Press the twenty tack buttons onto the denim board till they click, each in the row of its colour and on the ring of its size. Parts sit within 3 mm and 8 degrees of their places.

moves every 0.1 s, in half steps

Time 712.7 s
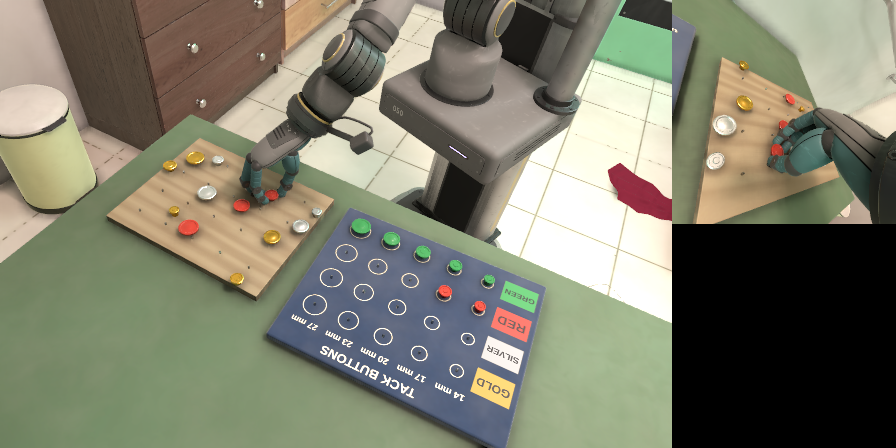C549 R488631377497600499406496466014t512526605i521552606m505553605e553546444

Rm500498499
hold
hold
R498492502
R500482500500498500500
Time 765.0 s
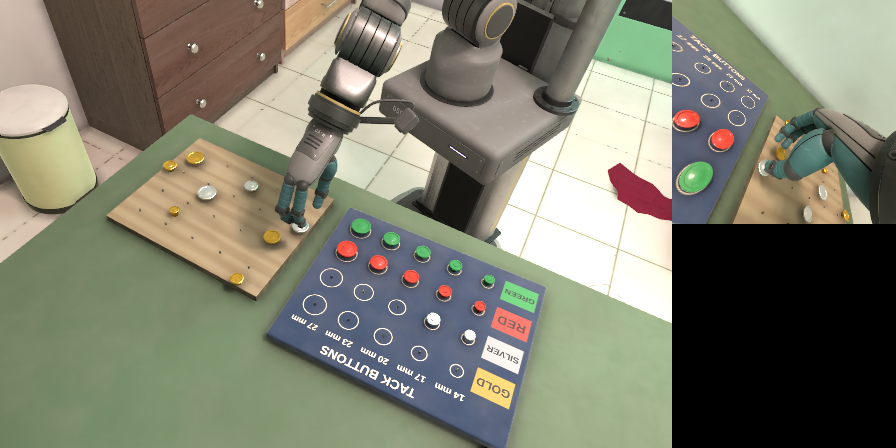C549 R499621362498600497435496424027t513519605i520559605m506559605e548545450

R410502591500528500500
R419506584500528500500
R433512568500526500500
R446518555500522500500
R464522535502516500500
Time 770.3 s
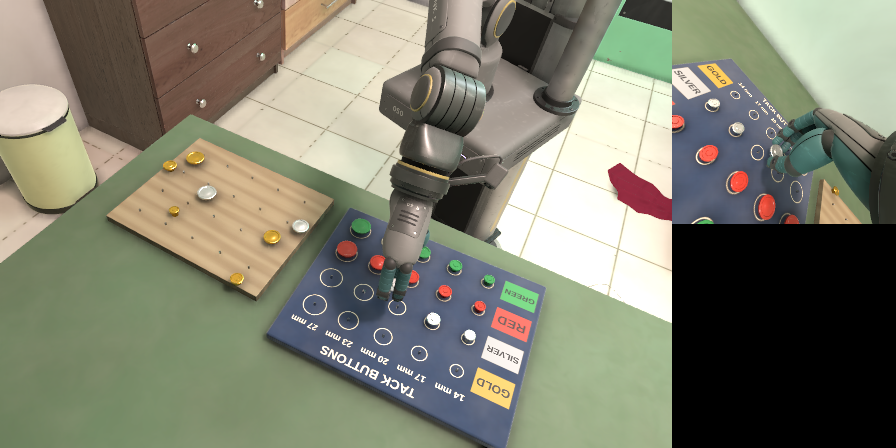C549 R529624334498600497460497408014t512525605i521552606m506552606e548553435

R514524485498490500500
hold
R500508500
hold
R498500502
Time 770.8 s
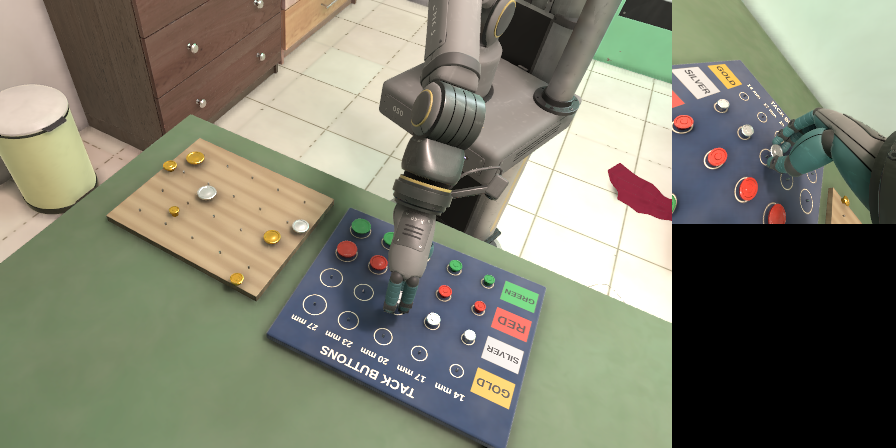C549 R530627332498600496463496407014t512525605i521552606m506552606e548555433

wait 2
R500504502
R500510502
R500514502
R500514502
R498512502
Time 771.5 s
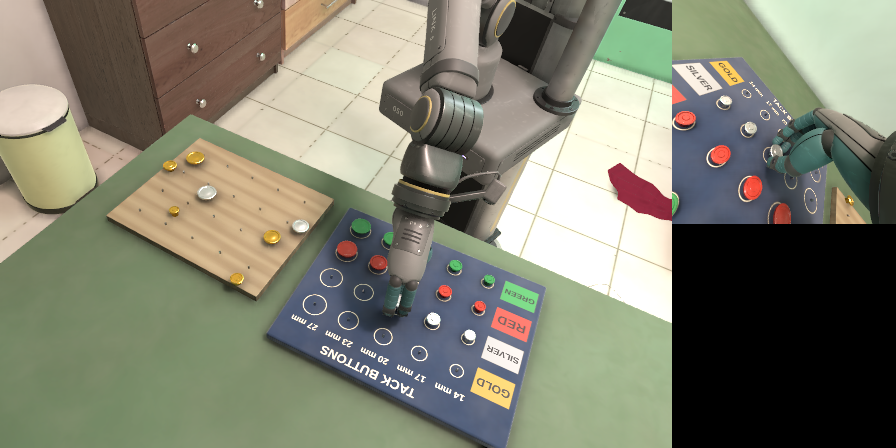C549 R530629333498600496463496407014t512525605i521552606m506552606e548555432

R498508502
R498504500t502505499
hold
hold
hold
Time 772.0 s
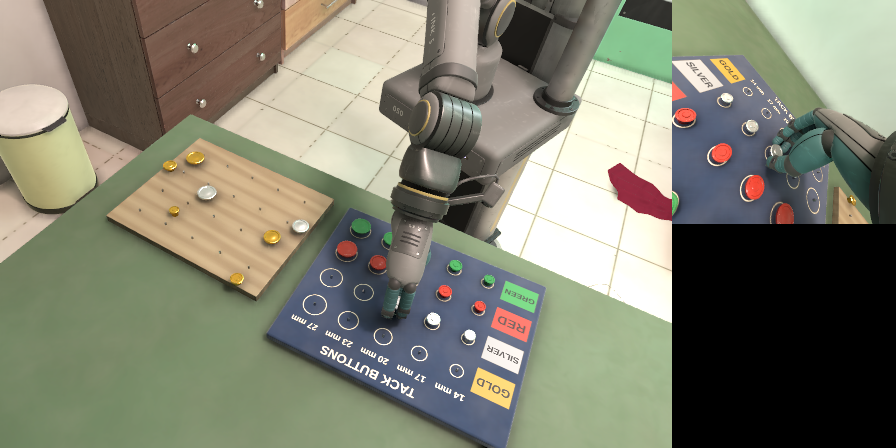C549 R530630332498600496463496407014t513525605i521552606m506552606e548556432

Rt500503499i500499499m500499499
R500496502t499500500i500499500m500500501
R500492502t500499500i500501500m500501500
R500488502t500498500i500502500m500502500
R498482500t500498500i500503500m500503500
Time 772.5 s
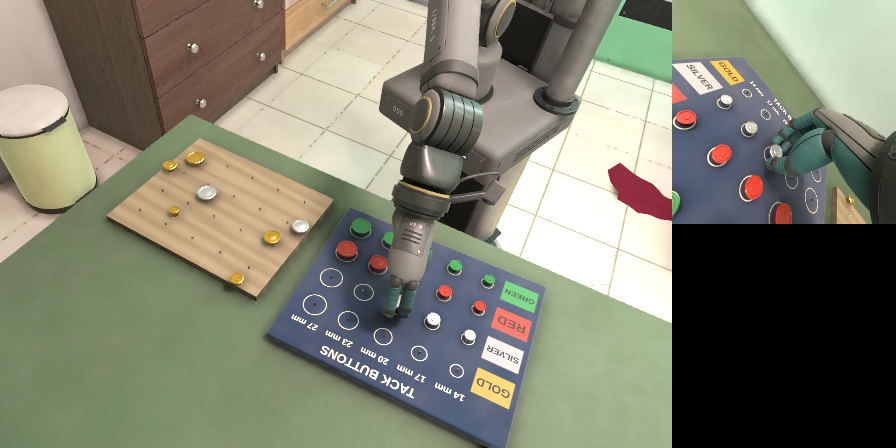C549 R530629333498600496463496407018t513523605i521553606m506553606e548555432

R496480496t500497500i500503500m500503500
R491482487t500495500i500507500m500507500
R486488478i499505499m500505499
R484496476t500498499
R486504478
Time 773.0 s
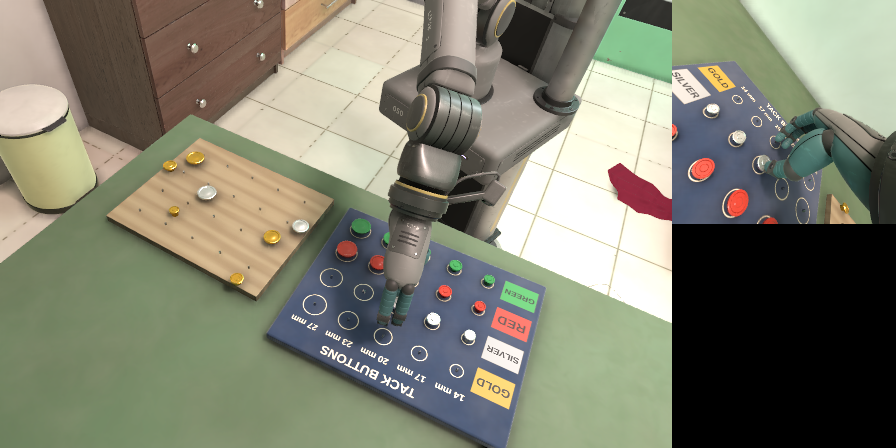C549 R528627329499600496463496407028t513518605i520560605m506559605e547557431

R491510487
R495516493
R498520500500500500500
R498526502
R498534502t500501500
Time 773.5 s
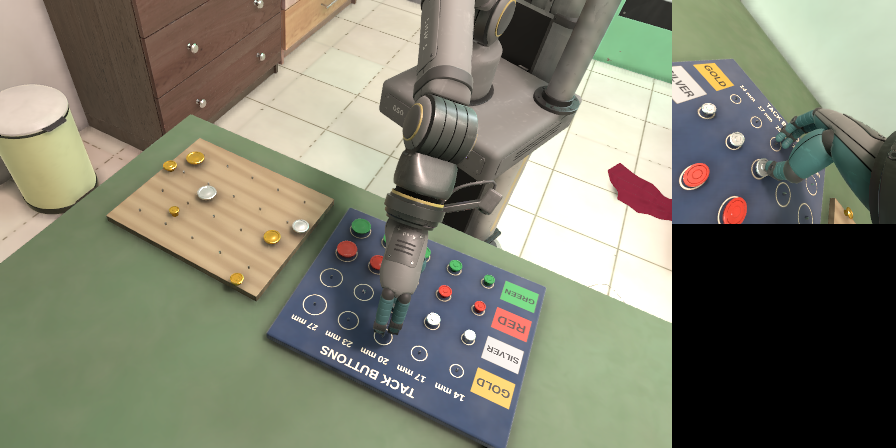C549 R527628328499600496463496407028t512519604i520560605m506560605e546559429

R498538502
R498538502t501501501
hold
Rt502499502
hold
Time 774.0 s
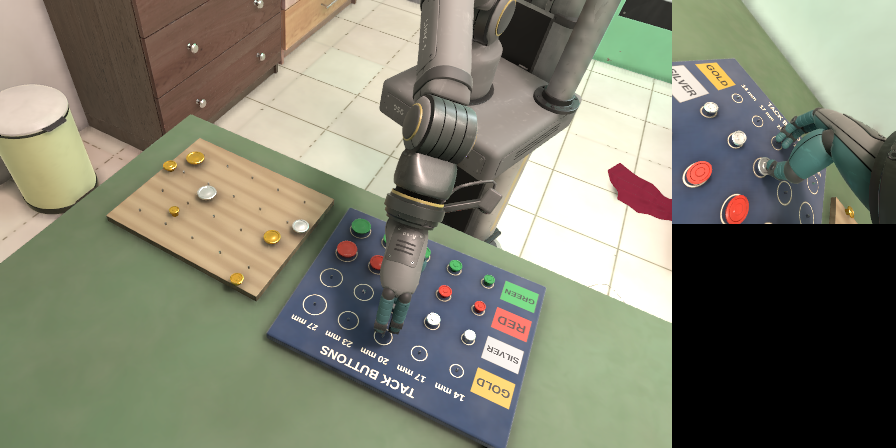C549 R528629328499600497463497407027t512520603i520560605m506560605e546560428

hold
R496512498t502498502e494502501
R496490498t502497502m500501500e495496508
R494476499t502496502
R491464507
R477460528t500499500
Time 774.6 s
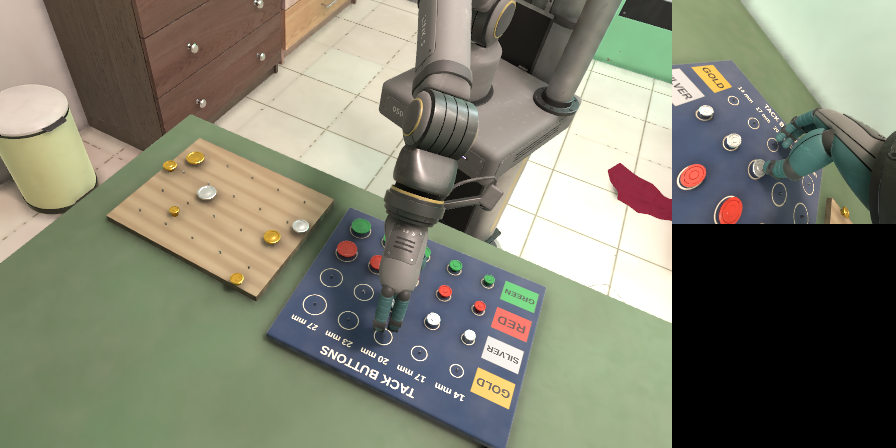C549 R527626328499600497463497407030t514517605i520560605m506560605e545559430

R463466547500502500500t499501499
R441476570500504500500
R429486587500506500500
R420494600500508500500
R417498604500508500500
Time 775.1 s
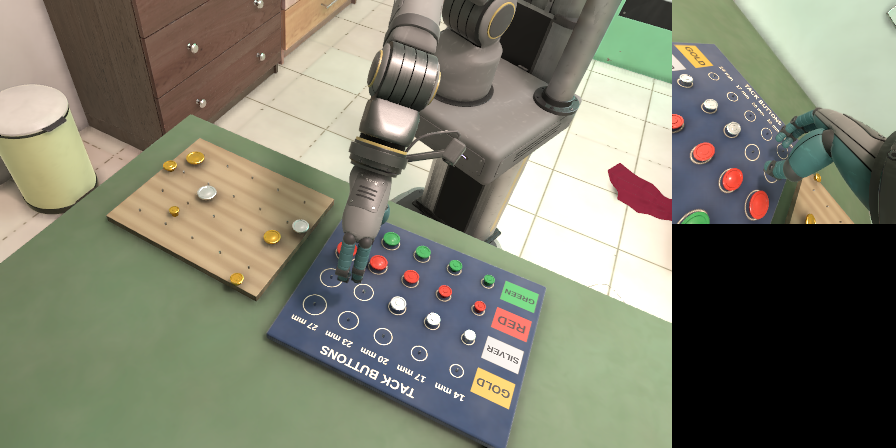C549 R515621342498600497460496408029t513518605i520560605m506561605e543552442

R422502599500508500500
R427506589500508500500
R440512574500508498500
R454518558500506498500
R470522537502504500500
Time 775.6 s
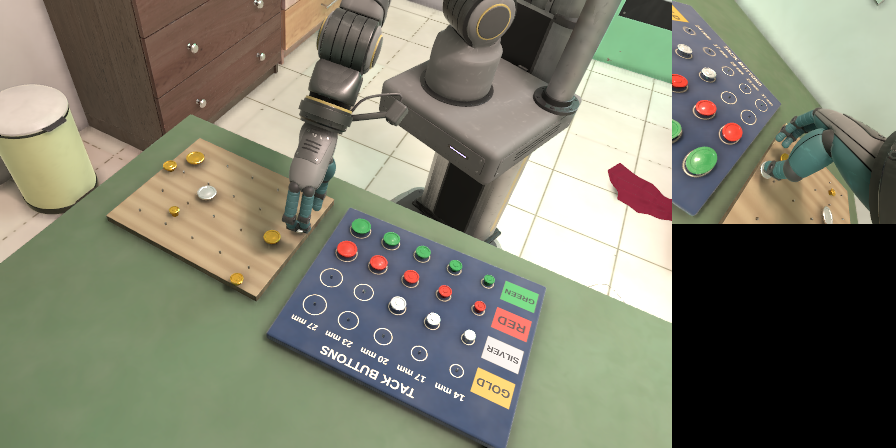C549 R501623361499600496455496411029t513518605i520560605m506561605e541548453

R484522518502504500500
R493514507
R498508502
hold
hold
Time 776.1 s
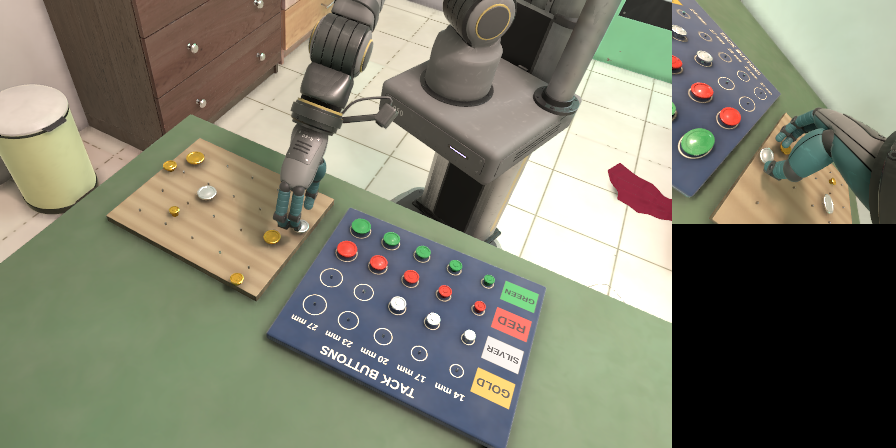C549 R499626363498600497453497412029t513518605i520560605m506561605e540548454

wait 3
R500508500
R500518502
R500524502
R500524502
R500520500
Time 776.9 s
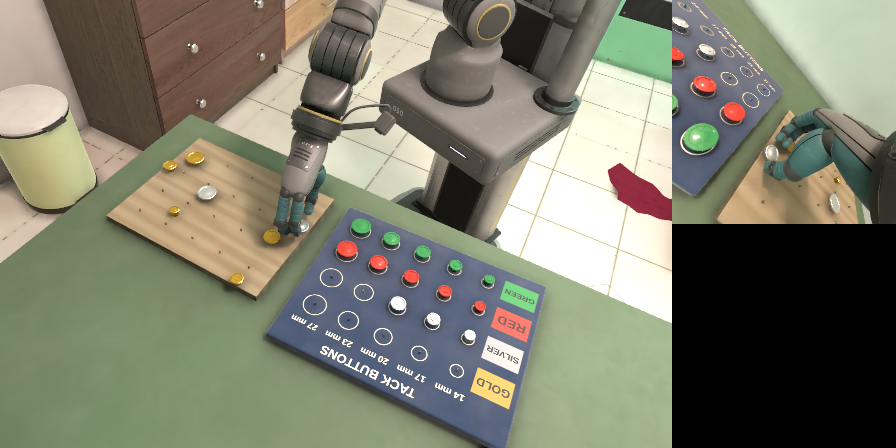C549 R499629363498600497453497412029t513518605i520560605m506561605e540549453

R500514500
R498508500
hold
hold
Rt500503500i500499500m500498500
